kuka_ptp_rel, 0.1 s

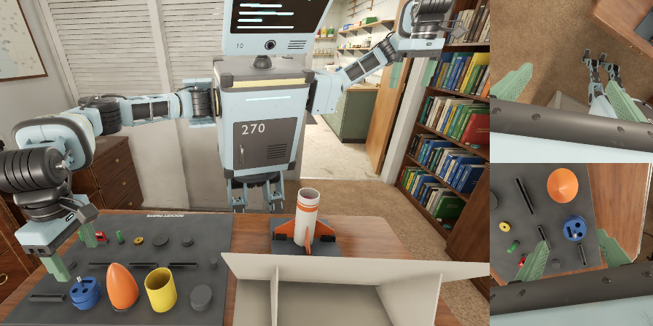R joints 111 61 -104 64 -83 87 -71, 513 -542 147, 0 0 -100, 96 -28 0, 72. L joints 3 118 42 106 -53 109 -145, 317 391 420, 0 0 -100, 0 -100 0, 110. Torso joints 500. Base. Camera 910 -275 521, -87 20 -45, 23 97 -2

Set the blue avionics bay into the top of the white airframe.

R: PTP_REL {A1 -1.07, A2 -0.03, A3 -0.01, A4 -0.47, A5 0.05, A6 -1.03, A7 -0.44}
